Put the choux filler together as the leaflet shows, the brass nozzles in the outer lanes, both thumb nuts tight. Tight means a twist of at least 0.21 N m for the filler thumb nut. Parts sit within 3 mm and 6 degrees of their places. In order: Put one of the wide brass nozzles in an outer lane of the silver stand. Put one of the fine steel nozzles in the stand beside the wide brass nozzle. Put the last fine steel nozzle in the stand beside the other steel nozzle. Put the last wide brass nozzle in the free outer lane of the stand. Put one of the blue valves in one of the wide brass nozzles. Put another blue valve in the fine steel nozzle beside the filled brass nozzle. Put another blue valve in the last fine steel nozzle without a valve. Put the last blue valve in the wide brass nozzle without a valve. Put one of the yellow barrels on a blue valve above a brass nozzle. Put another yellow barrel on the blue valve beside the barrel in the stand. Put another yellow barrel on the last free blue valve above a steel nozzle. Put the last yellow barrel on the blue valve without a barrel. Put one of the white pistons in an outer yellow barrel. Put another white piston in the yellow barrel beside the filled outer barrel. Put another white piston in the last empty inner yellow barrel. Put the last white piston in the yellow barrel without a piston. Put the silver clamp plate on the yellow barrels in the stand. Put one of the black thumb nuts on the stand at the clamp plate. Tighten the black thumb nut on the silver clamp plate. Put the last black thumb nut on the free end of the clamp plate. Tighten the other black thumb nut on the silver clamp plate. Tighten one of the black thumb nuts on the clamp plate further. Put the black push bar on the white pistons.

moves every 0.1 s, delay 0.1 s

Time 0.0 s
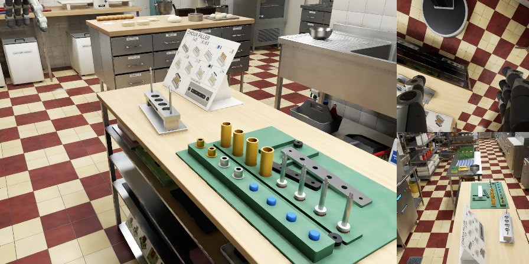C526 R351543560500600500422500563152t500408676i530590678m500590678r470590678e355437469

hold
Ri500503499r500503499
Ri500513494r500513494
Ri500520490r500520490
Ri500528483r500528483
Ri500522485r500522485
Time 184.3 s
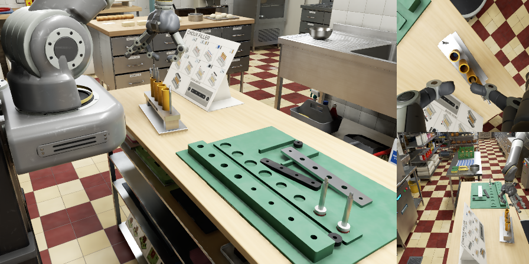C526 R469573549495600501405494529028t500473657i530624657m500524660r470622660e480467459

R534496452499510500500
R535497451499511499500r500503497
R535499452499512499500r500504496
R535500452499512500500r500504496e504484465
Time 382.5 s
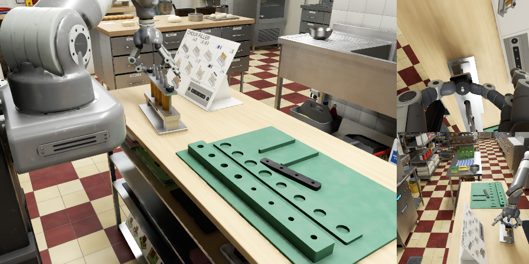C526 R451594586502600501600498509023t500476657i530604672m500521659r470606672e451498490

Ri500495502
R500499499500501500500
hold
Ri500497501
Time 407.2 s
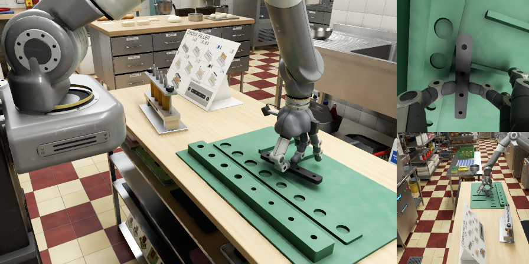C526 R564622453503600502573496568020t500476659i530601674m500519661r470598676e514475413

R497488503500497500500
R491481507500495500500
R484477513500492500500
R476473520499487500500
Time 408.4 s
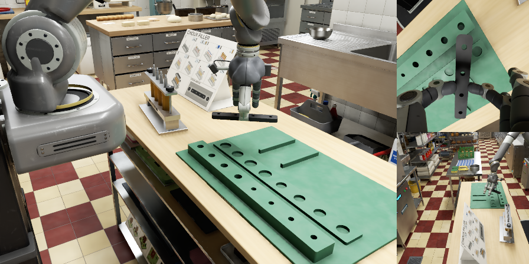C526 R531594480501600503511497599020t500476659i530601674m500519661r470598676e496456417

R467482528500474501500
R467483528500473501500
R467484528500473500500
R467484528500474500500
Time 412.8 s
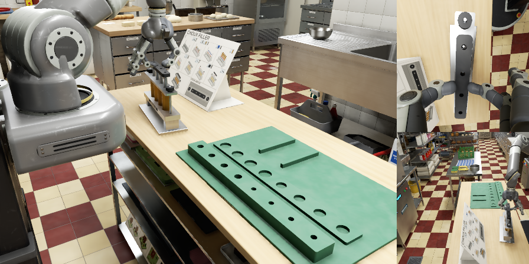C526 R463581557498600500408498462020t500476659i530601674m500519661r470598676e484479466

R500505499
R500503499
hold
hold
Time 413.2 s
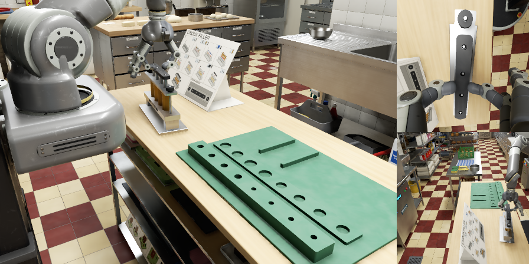C526 R463583557498600500408498461020t500476659i530601674m500519661r470598676e484480467

Rt500506497m500490496
Rt500500501m500499500
Rt500498500m500501500
R500500500t500497500m500503500
R500495500t500495500m500505500
R500488500t500490500i500510494m500511500r500511494
R500478500t500487503i500514491m500518506r500516490
R500470498t500487507i500514491m500517508r500516490e499489492
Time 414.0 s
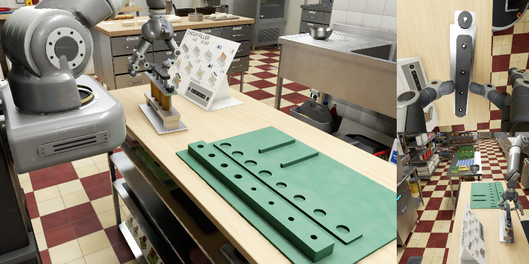C526 R463581557498600500408498462030t500471659i530602673m500524661r470599675e484478466

R499461493i500511491m500511507r500514490
R498456487i500510492r500512490
R495458478i500505496r500509492
R495467470i500509492r500506495
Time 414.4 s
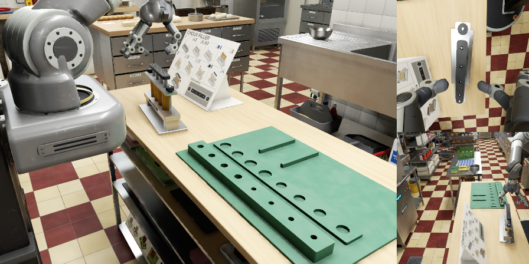C526 R462564554498600500408498461059t500459665i530617664m500540669r470618662e483470460

R495480468i500505496
R495492470499500501500i500503497
R496501479t500499500
R498504487i500501499
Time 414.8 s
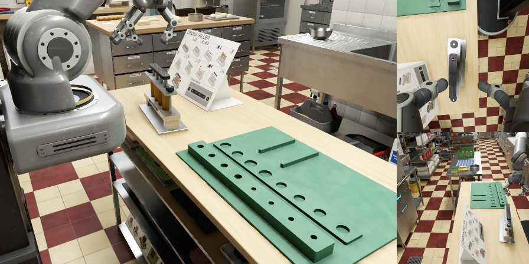C526 R460555540498600501408498461059t500458667i530624658m500541669r470625657e482459447

R500504494i500504497
hold
Ri500502498
hold
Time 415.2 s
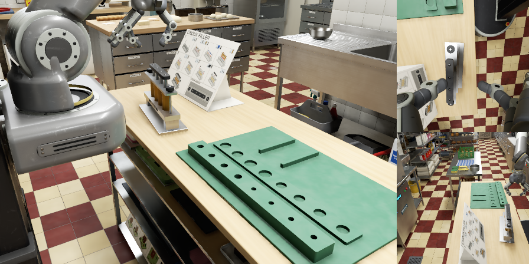C526 R459556537497600500408498461060t500457667i530624657m500541669r470624657e482458445

hold
hold
hold
hold
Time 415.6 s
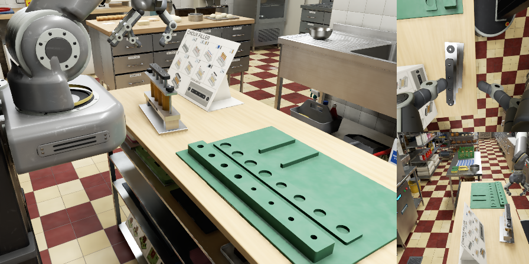C526 R459556537497600500408497461060t500457667i530625657m500541669r470624657e482458445

hold
hold
hold
hold
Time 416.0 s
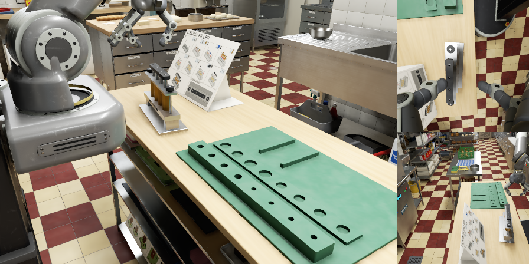C526 R459556537497600500408497461060t500457667i530625657m500541669r470624657e482458445

done
